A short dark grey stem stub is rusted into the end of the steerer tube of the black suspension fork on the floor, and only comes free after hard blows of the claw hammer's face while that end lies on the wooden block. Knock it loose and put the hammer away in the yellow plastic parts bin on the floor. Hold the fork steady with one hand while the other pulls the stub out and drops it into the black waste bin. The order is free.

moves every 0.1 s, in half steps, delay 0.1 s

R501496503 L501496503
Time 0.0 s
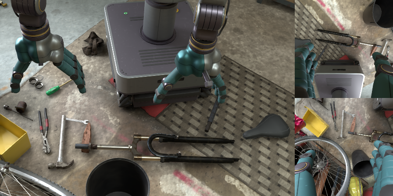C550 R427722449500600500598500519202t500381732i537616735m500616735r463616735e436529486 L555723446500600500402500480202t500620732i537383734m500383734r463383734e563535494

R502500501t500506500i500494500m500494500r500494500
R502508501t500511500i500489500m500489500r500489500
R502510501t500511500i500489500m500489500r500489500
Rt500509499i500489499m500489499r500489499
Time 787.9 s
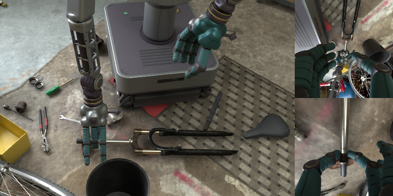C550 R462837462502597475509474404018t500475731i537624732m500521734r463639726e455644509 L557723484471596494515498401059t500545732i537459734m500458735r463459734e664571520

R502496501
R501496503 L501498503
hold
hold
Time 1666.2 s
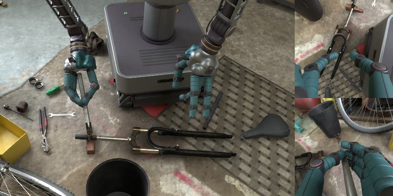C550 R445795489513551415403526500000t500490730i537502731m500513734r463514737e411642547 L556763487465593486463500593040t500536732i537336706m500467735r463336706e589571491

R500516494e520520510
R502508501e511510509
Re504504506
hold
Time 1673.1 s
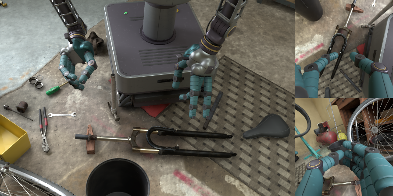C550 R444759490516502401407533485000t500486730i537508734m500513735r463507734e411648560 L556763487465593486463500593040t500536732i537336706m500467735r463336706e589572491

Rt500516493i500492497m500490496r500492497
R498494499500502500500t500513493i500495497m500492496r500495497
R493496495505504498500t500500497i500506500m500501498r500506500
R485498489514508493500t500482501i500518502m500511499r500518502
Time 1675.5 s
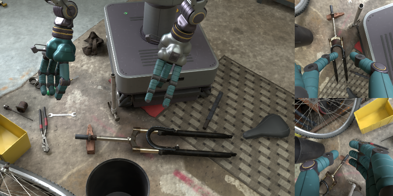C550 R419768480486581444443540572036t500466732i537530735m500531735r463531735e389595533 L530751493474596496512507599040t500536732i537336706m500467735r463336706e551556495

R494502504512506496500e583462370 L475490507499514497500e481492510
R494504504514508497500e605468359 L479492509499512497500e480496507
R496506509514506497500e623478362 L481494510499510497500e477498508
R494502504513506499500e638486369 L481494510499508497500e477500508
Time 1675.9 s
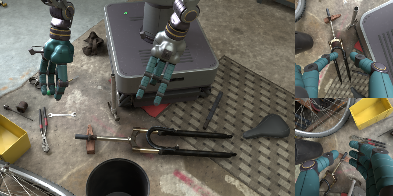C550 R418770481488586450448537577036t500466732i537530735m500531735r463531735e401588513 L526749494476597498522507597040t500536732i537336706m500467735r463336706e546553497

R481492492510506502500e630486389 L482496508499510497500e478500506
R481490488509508504500e587484430 L482494508499510497500e482500508
R487496495512506503500e544486466 L482494508499510497500e484500508
R491500501511506500500 L482494508497508497500e482500508
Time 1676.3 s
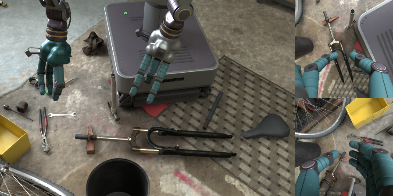C550 R416770480488588455451534580036t500466732i537530735m500531735r463531735e421585494 L522749496478597499529507595040t500536732i537336706m500467735r463336706e540553499

R489502500514508497500 L471496514498516495500e463500517
R484506502523514492500e512476486 L452500523497526492500e439504527
R479506498528516490500e518470483 L434502529497534492500e423504540
R475506498531518489500e513474488 L429502531496536490500e424504542
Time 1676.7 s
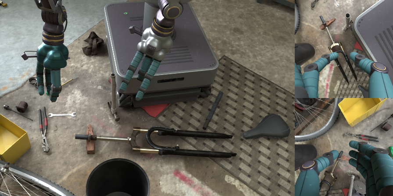C550 R413772480489594467459526587036t500466732i537530735m500531735r463531735e423581492 L515749499481598500542508590040t500536732i537336706m500467735r463336706e533552503

R475508498531518489500e502484496 L432502535496536490500
R475506498531516489500e483492510 L433502533496534490500
R477504499528514490500e470500520 L432502535496534490500
R478504500523514492500e463508528 L432502535495536491500
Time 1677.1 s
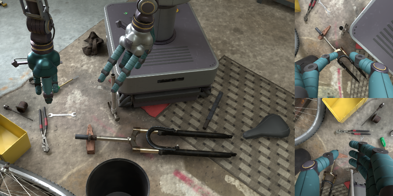C550 R409774481495599488472510595036t500466732i537530735m500531735r463531735e423577491 L501751505489599502564505577040t500536732i537336706m500467735r463336706e518552511

R482504501518510494500e462514530 L430500534495536491500
R487500499511508494500 L431500532495534491500
R489498500508504497500 L435506532497532492500
L443510529497530492500
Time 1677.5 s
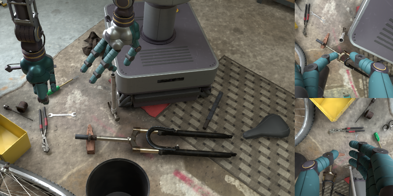C550 R406776481499600500479500598036t500466732i537530735m500531735r463531735e416578496 L487752512497600501581502558040t500536732i537336706m500467735r463336706e509554518

L457522521497522497500
L473536513498514499500
L493546508e493554506
L499542502e493548508
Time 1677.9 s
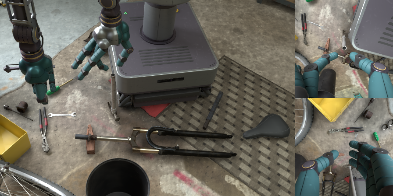C550 R406776481500600501479499598036t500466732i537530735m500531735r463531735e415578497 L479758516501600500589499545040t500536732i537336706m500467735r463336706e508561519

L500528500e489532511
Le493518506
hold
L502496501
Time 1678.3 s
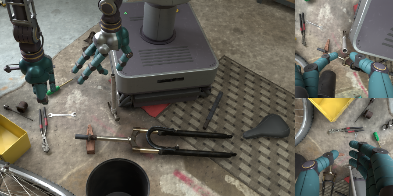C550 R406776481500600501479499598036t500466732i537530735m500531735r463531735e415579497 L479763516500600500589500546040t500536732i537336706m500467735r463336706e507568520

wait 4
L502496501
hold
hold
L502502501
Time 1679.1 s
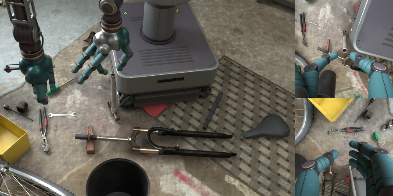C550 R406776481500600501479499598036t500466732i537530735m500531735r463531735e415578497 L479763516500600500589500546040t500536732i537336706m500467735r463336706e506567520

L499520502502498494500
L496540505505496489500
L495546507507494488500
L495538507506498490500
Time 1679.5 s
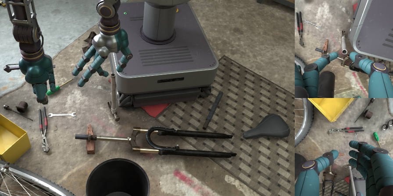C550 R406776481500600501479499598036t500466732i537530735m500531735r463531735e415578497 L479767516504600502588496547040t500536732i537336706m500467735r463336706e511574517

L498526504502500494500
L499518502
L500510500
hold
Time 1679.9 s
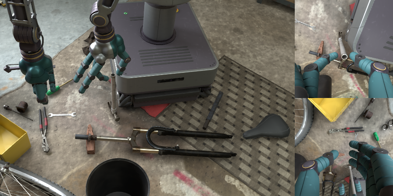C550 R406776481500600501479499598036t500466732i537530735m500531735r463531735e415578497 L479774517511599505587488547040t500536732i537336706m500467735r463336706e516586515

hold
hold
Lt500497500m500503500
Lt500495500m500505500
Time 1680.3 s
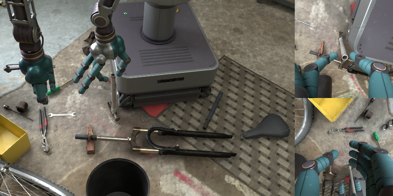C550 R406776481500600501479499598036t500466732i537530735m500531735r463531735e415578497 L479775517509599505587490547040t500536732i537336706m500467735r463336706e516586515

Lm500505500
Lt500495500m500505500
Lt500495500m500505500
Lt500495500m500505500
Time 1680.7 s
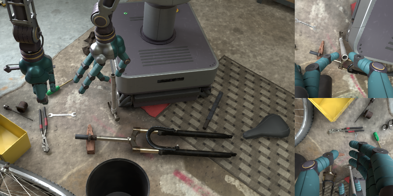C550 R406776481500600501479499598036t500466732i537530735m500531735r463531735e415578497 L479775517509599504587490547031t500531732i537336706m500472735r463336706e516586515

Lt500495500m500505500
Lt500495500m500505500
Lt500495500m500505500
Lt500497499i500501501m500506498r500501501
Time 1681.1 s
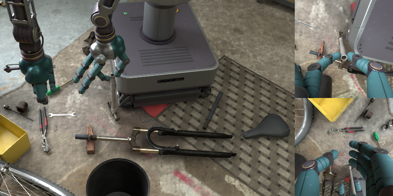C550 R406776481500600501479499598036t500466732i537530735m500531735r463531735e415578497 L479775517509599504587490547020t500525732i537336706m500477735r463336706e516586515

Lt500491496i500507506m500516493r500508507
Lt500484493i500510508m500527488r500510508
Lt500482492i500510508m500528487r500510508
Lt500481493i500510508m500528488r500510508
Lt500482493i500510507r500510507
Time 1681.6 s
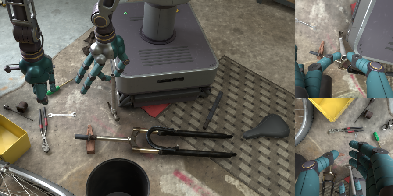C550 R406776481500600501479499598036t500466732i537530735m500531735r463531735e415578497 L479775517509599505587490547016t500524731i537345713m500479734r463345714e515586515

Li500511507r500511507
Li500511507r500511507
Li500511507r500511507
Li500511506r500511506
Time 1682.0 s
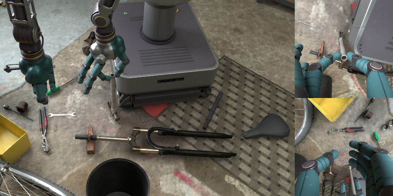C550 R406776481500600501479499598036t500466732i537530735m500531735r463531735e415578497 L479775517509599504588490547016t500524731i537357722m500479734r463357722e515586515

Li500511506r500511506
L501494503i500511506r500510505
Li500509504r500508504
L499494502
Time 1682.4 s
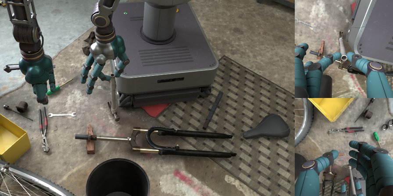C550 R406776481500600501479499598036t500466732i537530735m500531735r463531735e415578497 L479775517509599504588490547016t500524731i537370730m500479734r463370730e515586515

hold
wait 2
L502490501
L502486501e497494501
L500482500
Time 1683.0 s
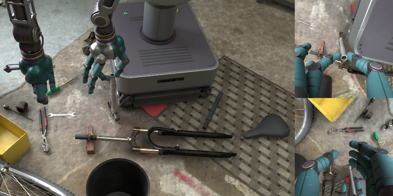C550 R406776481500600501479499598036t500466732i537530735m500531735r463531735e415578497 L478775517509599504588490547016t500524731i537376732m500479734r463375732e515586516

L499478502
L500480500
L500482500
L500484500
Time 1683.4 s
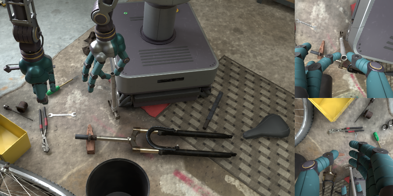C550 R406776481500600501479499598036t500466732i537530735m500531735r463531735e415579498 L479772517509600504588490547016t500523731i537376732m500479734r463375732e514583516

hold
hold
hold
hold
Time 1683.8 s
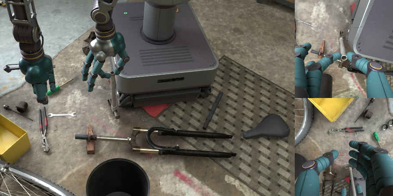C550 R406776481500600501479499598036t500466732i537530735m500531735r463531735e415579498 L478771517509600504588490547016t500523731i537376732m500479734r463375732e515582515

hold
hold
L502496501
hold
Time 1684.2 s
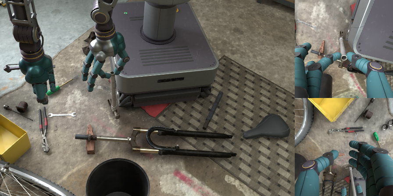C550 R406776481500600501479499598036t500466732i537530735m500531735r463531735e414579498 L478771517509599504588490547016t500523731i537376732m500479734r463375732e515582515

hold
hold
L498492495
L497492490500498500500
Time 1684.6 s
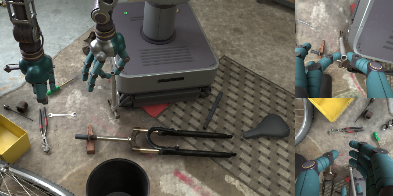C550 R406775481500600501479499598036t500466732i537530735m500531735r463531735e414579498 L479771517509599504588490547016t500523731i537376732m500479734r463375732e515583515

L496492483501490498500
R500498500 L497492481501482498500
L496492477500474500500
L497492475499472502500e510500491
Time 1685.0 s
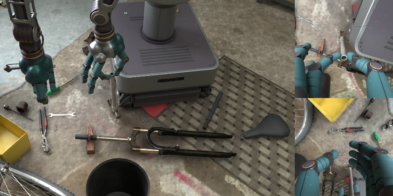C550 R406775481500600501479499598036t500466732i537530735m500531735r463531735e414579498 L478771514509599505584489553016t500523731i537376732m500479734r463375732e517584514

L497488475499470502500e513504490
L495486474499468502500e515510489
L496490472499466502500e517510490
L497492471500466500500e514516493
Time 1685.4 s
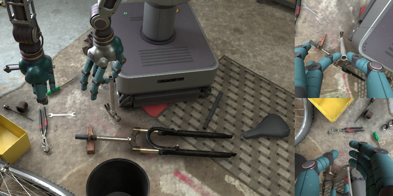C550 R406776481500600501479499598036t500466732i537530735m500531735r463531735e415578497 L477771509508599507571490570016t500523731i537376732m500479734r463375732e520584512

L495492470500466500500
L493492469499464502500
L493492469499464502500
L495492470499462502500
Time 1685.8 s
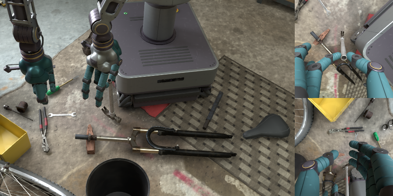C550 R406776481500600501479499598036t500466732i537530735m500531735r463531735e415578497 L476770503506599509551489585016t500523731i537376732m500479734r463375732e523586510

L496492468499464502500
L497494471497464501500e505514498
L495494470497464501500e503514499
L495494474499464502500e503516499
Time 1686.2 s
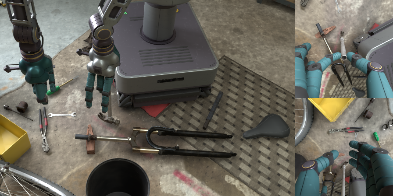C550 R406776481500600501479499598036t500466732i537530735m500531735r463531735e415578497 L475770496503599510527490596016t500523731i537376732m500479734r463375732e526588509

L495494474499466502500e505516498
L496494477499468502500e505516498
L498496480497470501500e510518496
L499496482497472501500e516518493
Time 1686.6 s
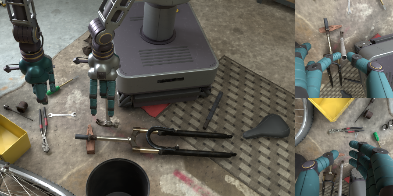C550 R406776481500600501479499598036t500466732i537530735m500531735r463531735e415578497 L473771491500599510502490599016t500523731i537376732m500479734r463375732e527590509

L498494484499474502500e513516495
L499494487499478502500
L501494492499486502500
L501498498
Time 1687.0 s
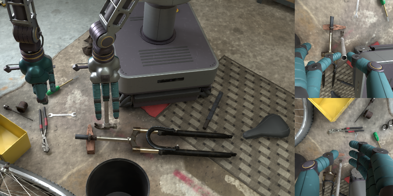C550 R406776481500600501479499598036t500466732i537530735m500531735r463531735e415578497 L473771487498599510483490598016t500523731i537376732m500479734r463375732e530592508

L500500500
L499500502
hold
hold
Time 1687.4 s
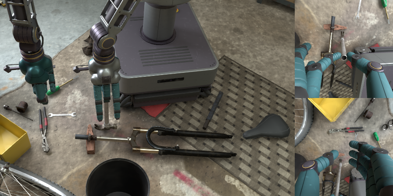C550 R406776481500600501479499598036t500466732i537530735m500531735r463531735e415578497 L473773487498599510480490598016t500523731i537376732m500479734r463375732e530593508

hold
hold
hold
hold
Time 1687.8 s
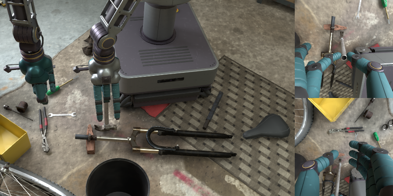C550 R406776481500600501479499598036t500466732i537530735m500531735r463531735e415578497 L473773487498600510480490598016t500523731i537376732m500479734r463375732e530593508

hold
hold
L502494501
L502496501
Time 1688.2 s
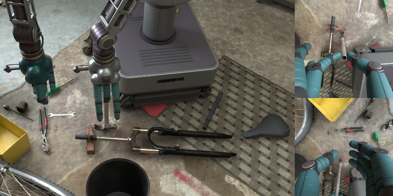C550 R406776481500600501479499598036t500466732i537530735m500531735r463531735e415578497 L473773487498600510481490598016t500523731i537376732m500479734r463375732e530593508

hold
L499496502
L499496502
L501498503
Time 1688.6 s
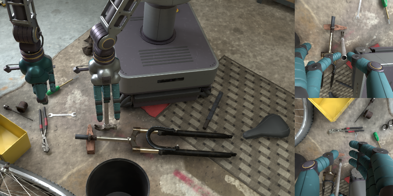C550 R406776481500600501479499598036t500466732i537530735m500531735r463531735e415578497 L473773487497600510481490598016t500523731i537376732m500479734r463375732e530594508

hold
L501496503
L502496501
L502496501
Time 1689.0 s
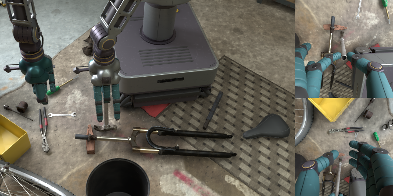C550 R406776481500600501479499598036t500466732i537530735m500531735r463531735e415578497 L473774487498600510480490598016t500523731i537376732m500479734r463375732e530594509

L502496501
L500496500
L500496500
L500496500
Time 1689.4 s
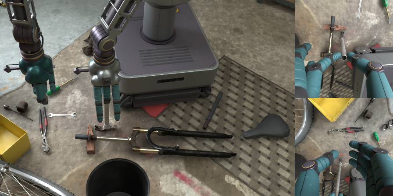C550 R406776481500600501479499598036t500466732i537530735m500531735r463531735e415578497 L473775487497599510481490598016t500523731i537376732m500479734r463375732e530595509

L502498501
L502492501
hold
hold
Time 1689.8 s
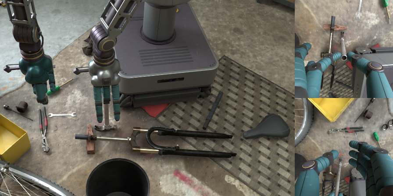C550 R406776481500600501479499598036t500466732i537530735m500531735r463531735e415578497 L473775487498600510480490598016t500523731i537376732m500479734r463375732e530596509

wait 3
L501494503
L501498503t500487495m500522491
Lt500496498m500508497
Lt500501500m500499500
L502498501t500501500m500499500
Lt500502500m500498500
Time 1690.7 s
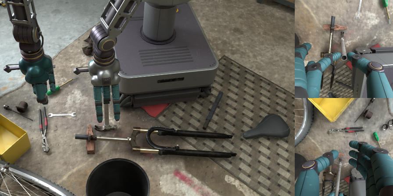C550 R406776481500600501479499598036t500466732i537530735m500531735r463531735e415578497 L473775487498600510480490598019t500525731i537376732m500477735r463375732e530596509

Lt500502500m500498500
Lt500505500i500491496m500496500r500491496
Lt500505500i500476487m500496500r500478488
Li500473485r500474485
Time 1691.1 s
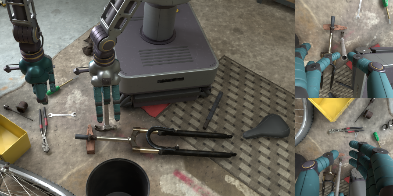C550 R406776481500600501479499598036t500466732i537530735m500531735r463531735e415578497 L473775487498599510480490598025t500528732i537372730m500474735r463371730e530596509

Li500479486r500479486
Li500483488r500482486
L503502503494498498500i500487490r500487490
L506508502491498496500r500491492
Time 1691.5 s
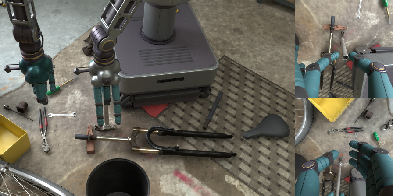C550 R406776481500600501479499598036t500466732i537530735m500531735r463531735e415578497 L473775487498600509480490598031t500531732i537343712m500472735r463343712e530596509

L505512504486500497500i500496496
L506510502486500497500t500499500r500500499
L503504503490500498500r500496497
Li500499499r500496497
